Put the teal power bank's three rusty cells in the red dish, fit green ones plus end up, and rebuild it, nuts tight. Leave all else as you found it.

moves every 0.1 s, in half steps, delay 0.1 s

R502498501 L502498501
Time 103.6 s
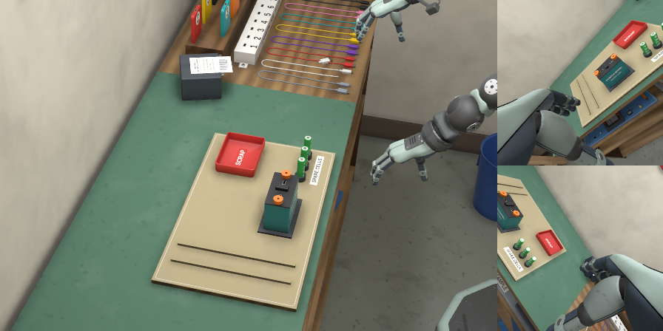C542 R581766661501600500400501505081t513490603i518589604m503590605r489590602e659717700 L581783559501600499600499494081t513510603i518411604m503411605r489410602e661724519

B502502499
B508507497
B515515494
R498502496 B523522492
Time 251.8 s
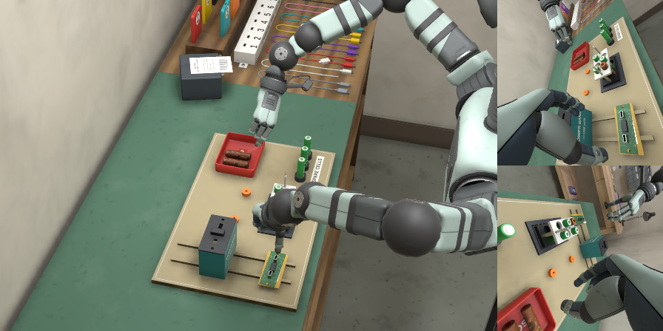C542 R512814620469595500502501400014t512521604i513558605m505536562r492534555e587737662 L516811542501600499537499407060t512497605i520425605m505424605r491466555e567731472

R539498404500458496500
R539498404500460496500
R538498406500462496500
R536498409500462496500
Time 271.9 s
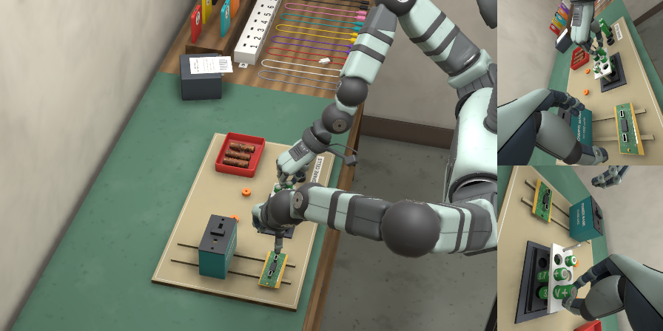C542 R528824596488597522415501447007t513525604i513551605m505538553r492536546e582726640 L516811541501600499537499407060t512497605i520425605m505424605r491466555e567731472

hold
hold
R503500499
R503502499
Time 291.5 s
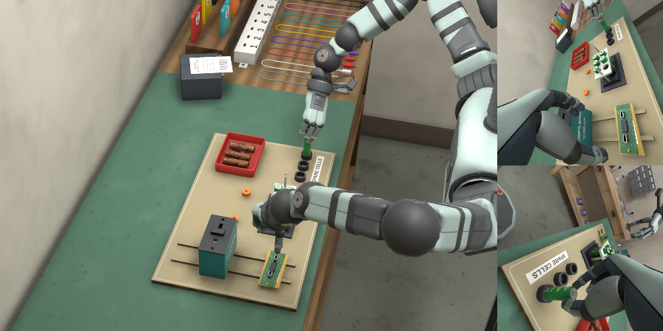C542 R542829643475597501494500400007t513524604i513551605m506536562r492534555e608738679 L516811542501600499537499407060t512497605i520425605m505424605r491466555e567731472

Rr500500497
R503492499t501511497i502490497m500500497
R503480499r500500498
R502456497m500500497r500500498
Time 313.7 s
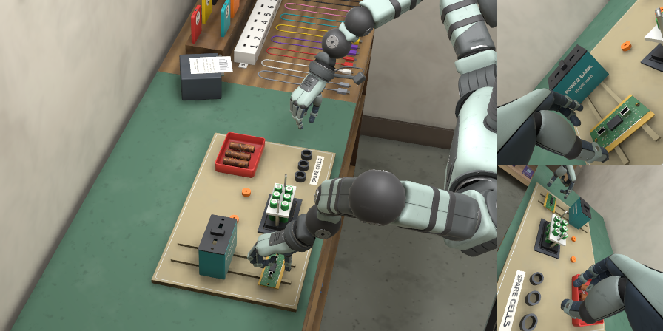C542 R539811636501600499426501433013t512522604i513557606m506537562r492534555e615732678 L517831540500600505598501481070t513504605i517417606m503426606r492466555e556731488

Lm502490499
hold
hold
Lm500498500
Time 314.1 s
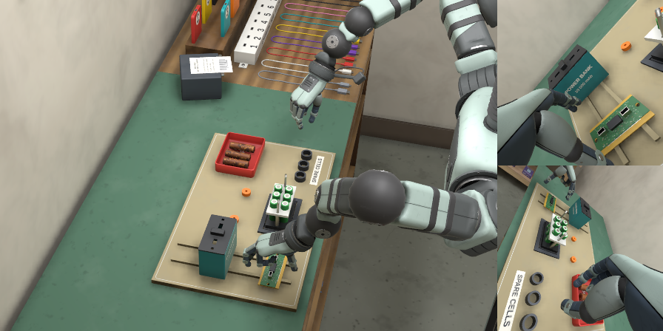C542 R539811636501600499426501433013t512522604i513557606m506537562r492534555e615732678 L517831540500600505598501481081t513510603i519411604m505411605r492466555e556731488

L503498502499502502500t500493501i501503501m500504500
L505500510497504501500t500489501i501507501m500508500
L508506521494506501500t500492501i500510501m500511500
L510514530493508503500t500495500i500509500m500511500
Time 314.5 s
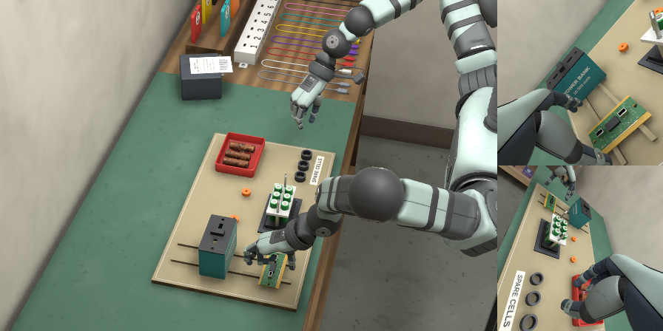C542 R539811636501600499426501433013t512522604i513557606m506537562r492534555e615732678 L518831542499600503598501479070t513501605i520419607m505418605r492466555e555731492

L510520525493508503500t500495500m500505500
L506520513496504502500i500499499m500503500
L503514502i500501499
Lt500496500i500500499m500503500
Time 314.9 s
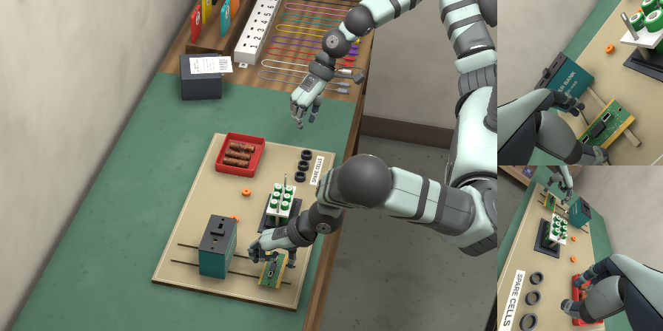C542 R539811636502600499426501433013t512522604i513557606m506537562r492534555e615732678 L519835546498600500597502475060t513497604i520423606m505424605r492466555e551732498

Lt500499500m500501500
Lt500499500i500501500
Lt500501500
L503502499
L503510499
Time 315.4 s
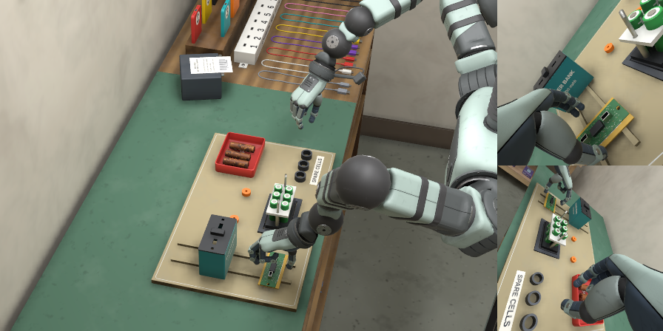C542 R539811636501600499426501433013t512522604i513557606m506537562r492534555e615732678 L519835546498600500597502475057t513495605i520425605m505426605r492466555e551732498

L501518498
L501524498
L503524499e486526500
L503520499
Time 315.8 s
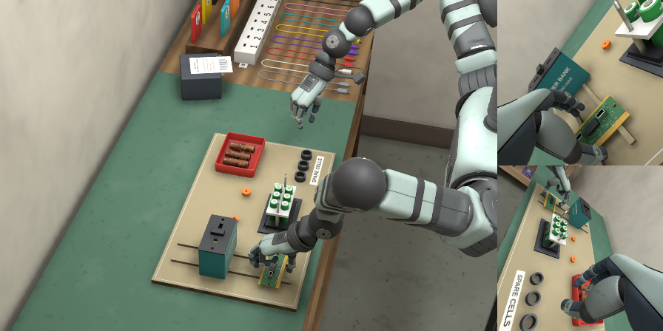C542 R539811636501600499425501433013t512522604i513557606m506537562r492534555e615732678 L519840546498600500597502475058t513496605i520425605m505426605r492466555e549736499

L501514498
hold
hold
hold
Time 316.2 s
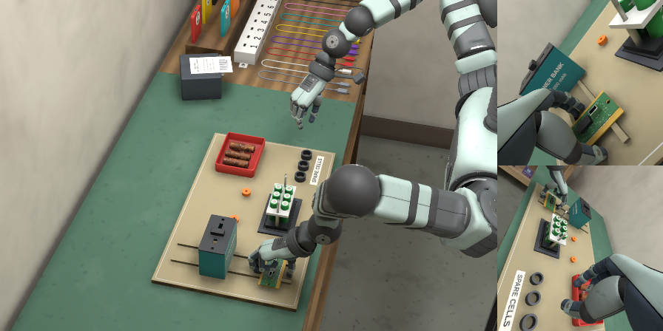C542 R539811636501600499426501433013t512522604i513557606m506537562r492534555e615732678 L519842546498600500597502475058t513496604i520425605m505426605r492466555e548738499

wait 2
Lt500496500i500504500m500503500
Lt500495500i500506500m500505500
Lt500495500
Lt500495500i500505500m500505500
Lt500495500i500505500m500505500
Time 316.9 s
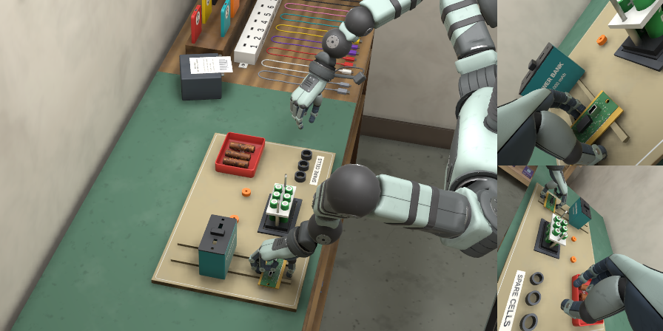C542 R539811636501600499426501433013t512522604i513557606m506537562r492534555e615732678 L519842546498600500597502475051t513494604i520431605m505430605r492466555e548738499

Lt500495500m500505500
Lt500495500
Lt500495500
Lt500498500
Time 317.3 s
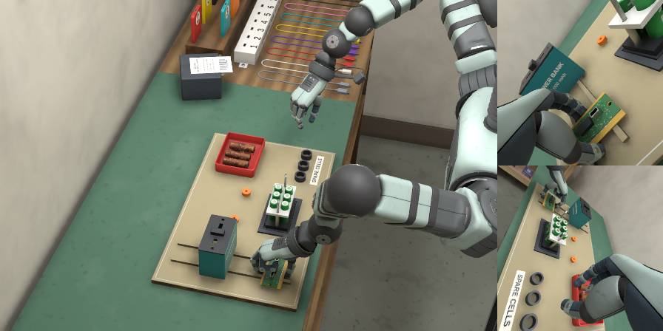C542 R539811636501600499426501433013t512522604i513557606m506537562r492534555e615732678 L519842546498600500597502475044t512492604i520435605m505435605r492466555e548738499

Lt500493500i500503500m500503499r500500499
Lt500492500m500504499r500500497
Lt500491500i500503500
Li500503500
L500498500m500504499r500500498
L500496500t501491499r500500498
Li500504499r500500498
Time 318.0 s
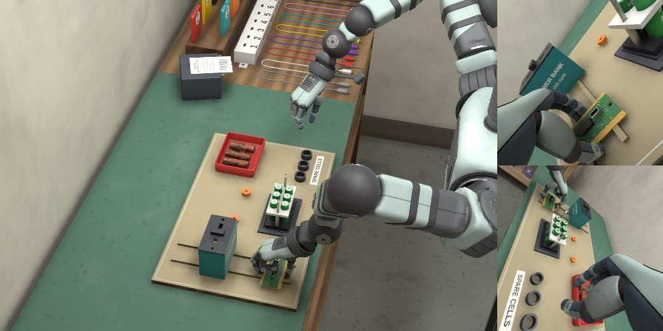C542 R539811636501600499426501433013t512522604i513557606m506537562r492534555e615732678 L519842546498600500597502475042t512491605i520436606m505436605r492466552e548738499

hold
Lr500499498
hold
L501492498
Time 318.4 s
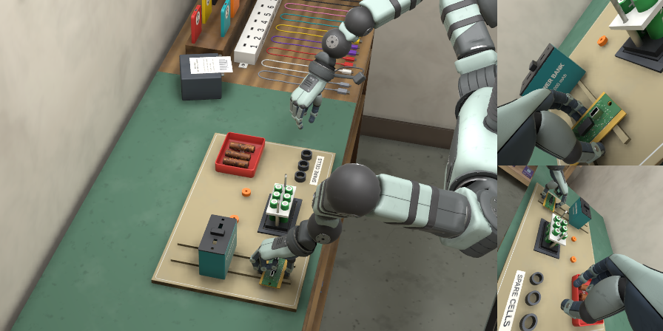C542 R539811636501600499426501433013t512522604i513557606m506537562r492534555e615732678 L519842546498600500597502475042t513491604i520436605m505436605r492466549e548738499

L501482498
L503464499
L504440500
L505422510
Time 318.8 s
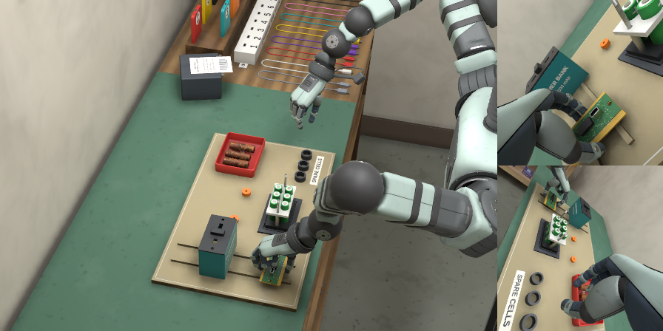C542 R539811636502600499426501433013t512522604i513557606m506537562r492534555e615732678 L519836546498600500597502475042t513491604i520436605m505436605r492465549e552732498

L506412528
L508420548
L510438570500498500500
L511460587
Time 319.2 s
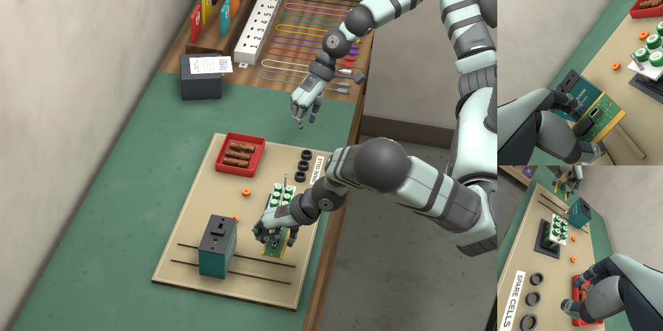C542 R539811636501600499425501433013t512522604i513557606m506537562r492534555e615732678 L520819553497600500597503475042t513491604i520436605m505436605r492465549e560720505

L513480596500498500500
L514492598e499502592
L515496597500498500500
L513500588
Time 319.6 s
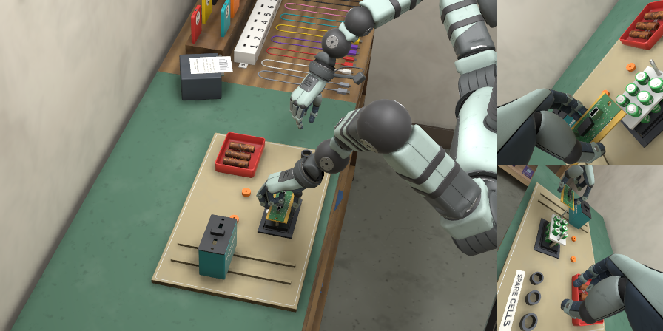C542 R539811636502600499425501433013t512522604i513557606m506537562r492534555e615732678 L522815575498600500597502477042t513491604i520436605m505436605r492465549e561719525

L511502576
L507508552
L504516524503500499500
L503516507
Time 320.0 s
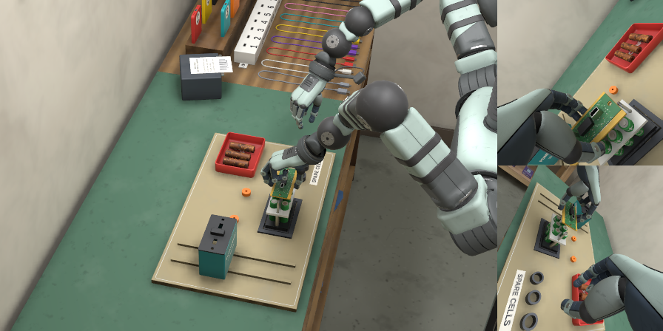C542 R539811636501600499425501433013t512522604i513557606m506537562r492534555e615732678 L524817589498600499597502478042t513491604i520436605m505436605r492465549e561722536

L501508498
hold
hold
hold
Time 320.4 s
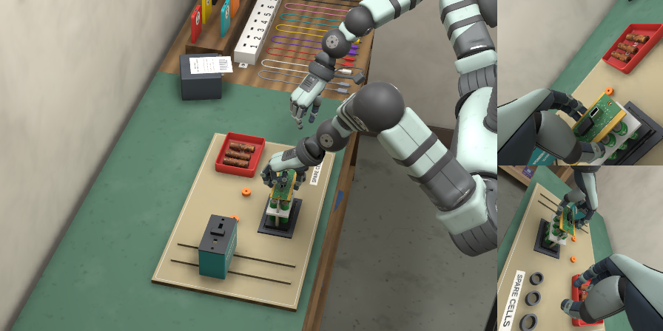C542 R539811636501600499426501433013t512522604i513557606m506537562r492534555e615732678 L524819590498600500597502478042t513491604i520436605m505436605r492465549e561723537

L499500497499498502500t500488499i499505499m500505499r500499499
L496504495497496501500t500487499i499506499m500506499
L496506495r500499499
L499504497498498499500t501487499r500499499
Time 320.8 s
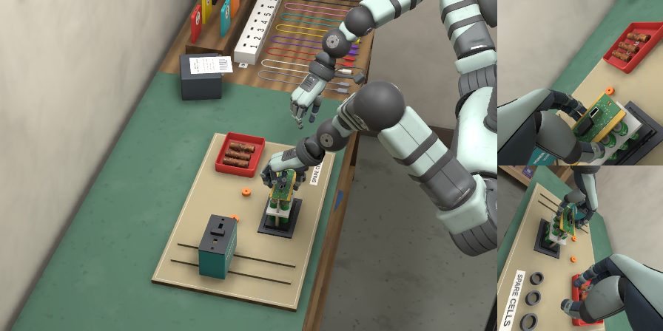C542 R539811636501600499425501433013t512522604i513557606m506537562r492534555e615732678 L523819589498600499598502479042t512490604i520436605m505436605r492464548e561723538

L502504497
L502504497
L502504497
L501502498
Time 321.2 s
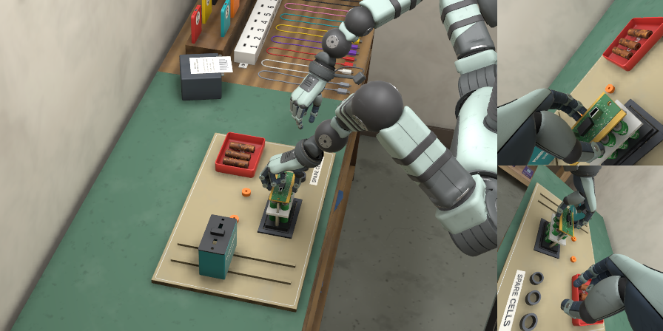C542 R539811636501600499426501433013t512522604i513557606m506537562r492534555e615732678 L523821589498600498598502480042t513490604i520436605m505436605r492463547e560724539

L501502498
hold
hold
hold
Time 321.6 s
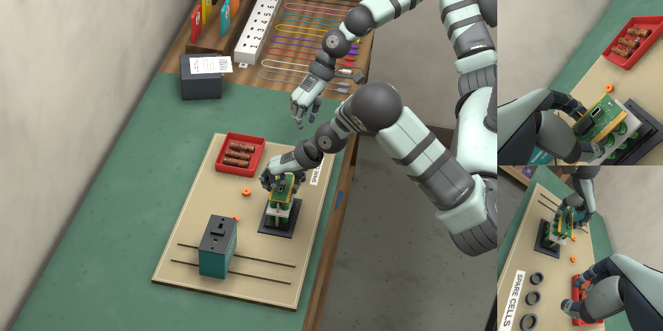C542 R539811636501600499426501433013t512522604i513557606m506537562r492534555e615732678 L523821589498600498598502480042t513490604i520436605m505436605r492463547e560724539

L502496497
L502492497
L502490497
L501490498
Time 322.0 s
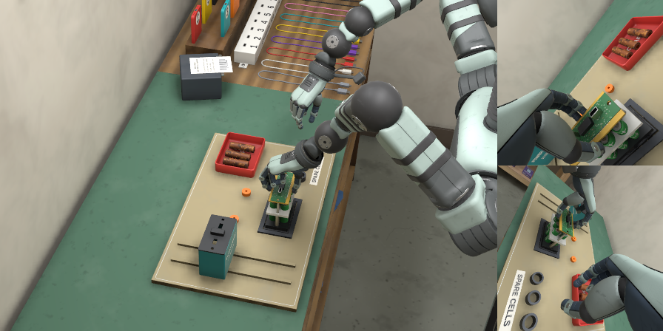C542 R539811636501600499426501433013t512522604i513557606m506537562r492534555e615732678 L523820589498600498598502480042t513490604i520436605m505436605r492463547e561724539

hold
hold
hold
hold
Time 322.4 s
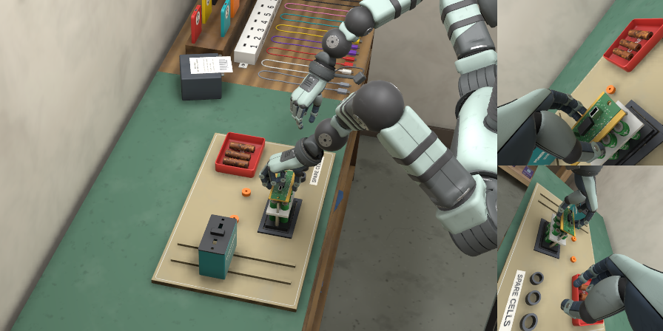C542 R539811636501600499425501433013t512522604i513557606m506537562r492534555e615732678 L523820589498600498598502480042t513490604i520436605m505436605r492463547e561723539

hold
L502500497
hold
hold
L502498497
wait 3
L501500498
L501502498
hold
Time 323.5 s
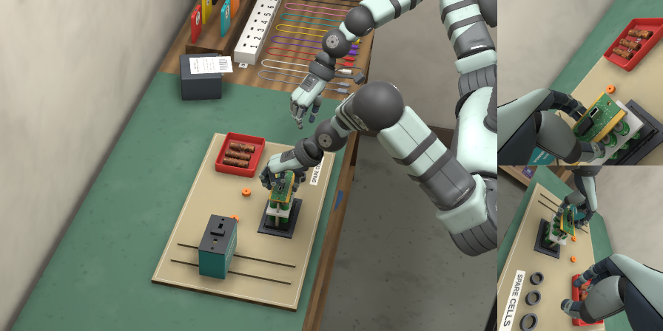C542 R539811636501600499426501433013t512522604i513557606m506537562r492534555e615732678 L523820589498600498598502480042t513490604i520436605m505436605r492463547e561724539

L501502498
L502504497
L502504497
L501504498
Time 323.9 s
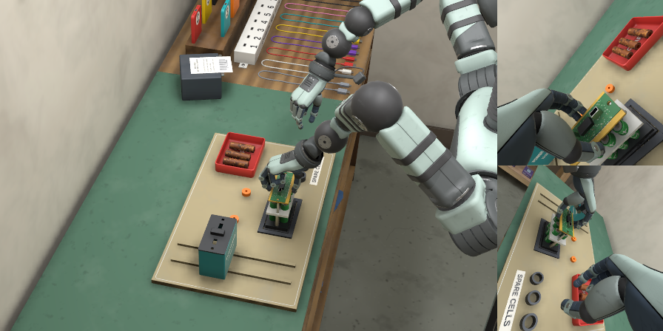C542 R539811636501600499426501433013t512522604i513557606m506537562r492534555e615732678 L523821589498600498598502480042t513490605i520436605m505436605r492463547e560724539

hold
hold
L502498497
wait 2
L502500497499500502500
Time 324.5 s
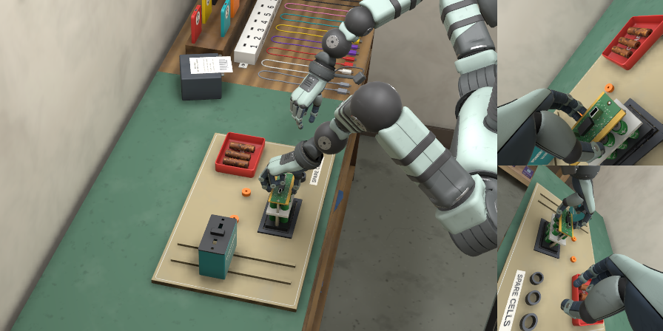C542 R539811636501600499426501433013t512522604i513557606m506537562r492534555e615732678 L523821589498600498598502480042t513490605i520436605m505436605r492463547e560724539

L501502498
L503502499
L501502498
L502500497
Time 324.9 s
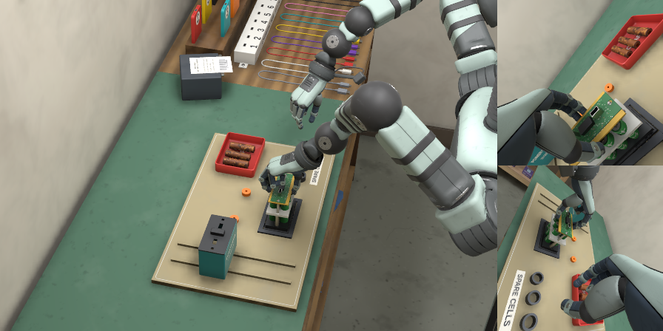C542 R539811636501600499426501433013t512522604i513557606m506537562r492534555e615732678 L523822589497600498598502480042t513490605i520436605m505436605r492463547e560725540

L503500495
hold
L503500499
L501500498
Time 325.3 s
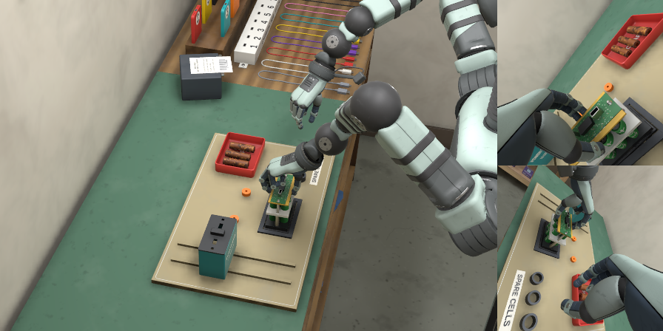C542 R539811636501600499426501433013t512522604i513557606m506537562r492534555e615732678 L523822589497600498598502480042t513490605i520436605m505436605r492463547e560725540

L500500496
L500500496
hold
L501500498
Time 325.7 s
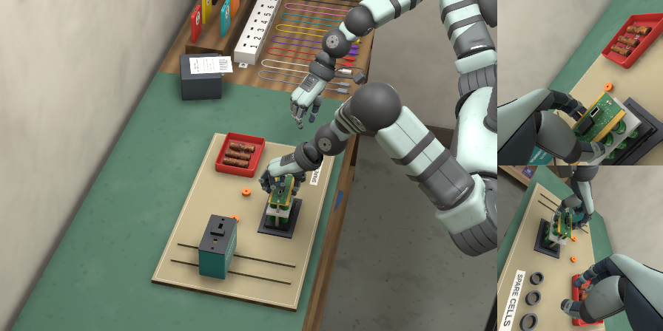C542 R539811636501600499426501433013t512522604i513557606m506537562r492534555e615732678 L523823589497600498598502480042t513490605i520436605m505436605r492463547e560725540

hold
L502502497
L502504497
hold
hold
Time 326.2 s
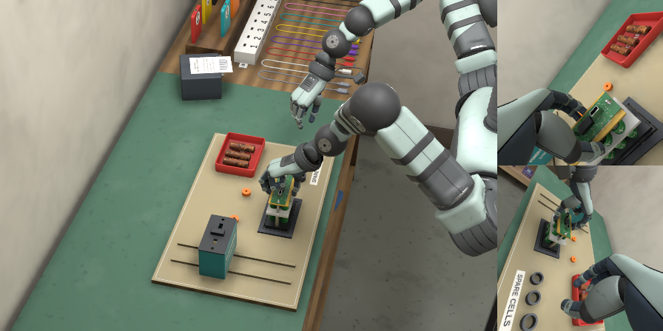C542 R539811636501600499426501433013t512522604i513557606m506537562r492534555e615732678 L523823589497600498598502480042t513490605i520436605m505436605r492463547e560726540

hold
hold
L501496498
L501494498
L504494498
